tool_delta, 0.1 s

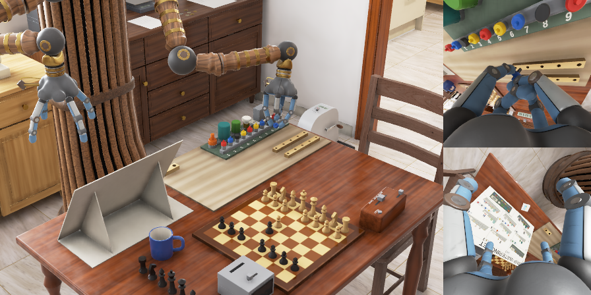R -509 953 1827, 0 100 0, 70 0 72, 195, tips 0 -110 179, 109 0 179, 0 109 179, -109 0 179. L 211 1186 2293, -14 93 -35, 25 37 89, 0, tips 0 -17 153, 18 -1 182, 0 24 111, -18 -1 182. Base. Camera 2042, 0 49 87, 100 1 0

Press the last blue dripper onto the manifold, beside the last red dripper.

R500500500500500500500t500500500i500500500m500500500r500500500 L503533488517500502500t500497496i495500498m500502502r505500498 B500500500
